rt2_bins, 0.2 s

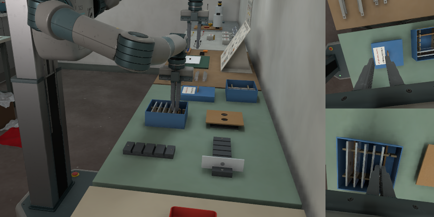R 529 -122 60, 0 0 -100, 100 -1 0, 4. L 566 248 238, 0 -1 -100, 100 0 0, 30. Base. Camera 665 -1353 557, -14 92 -38, 99 16 2

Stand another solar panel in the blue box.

0 128 128 125 128 128 128 255 128 128 128 128 128 128 195 128 128 128
